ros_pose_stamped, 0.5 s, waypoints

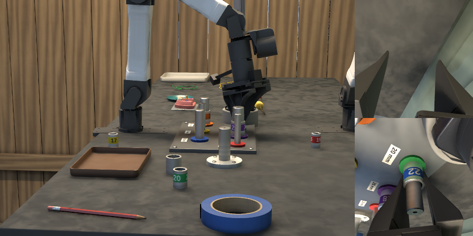R 99 -13 42, 19 17 -97, -64 77 0, 28. L 397 296 112, -1 -1 -100, -3 100 -1, 75. Camera 1617 -162 349, -98 -1 -20, -1 100 0
right_pose: {position: {x: 0.0989, y: -0.0131, z: 0.0417}, orientation: {x: -0.337, y: 0.933, z: 0.045, w: 0.120}}
right_gripper: {position: 0.0281}
left_pose: {position: {x: 0.3971, y: 0.2958, z: 0.1118}, orientation: {x: 0.015, y: -1.000, z: 0.004, w: 0.005}}
left_gripper: {position: 0.0750}

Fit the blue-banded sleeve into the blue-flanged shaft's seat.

right_pose: {position: {x: 0.1002, y: -0.0130, z: 0.0997}, orientation: {x: -0.338, y: 0.933, z: 0.044, w: 0.118}}
right_gripper: {position: 0.0181}
left_pose: {position: {x: 0.3971, y: 0.2957, z: 0.1118}, orientation: {x: 0.015, y: -1.000, z: 0.004, w: 0.005}}
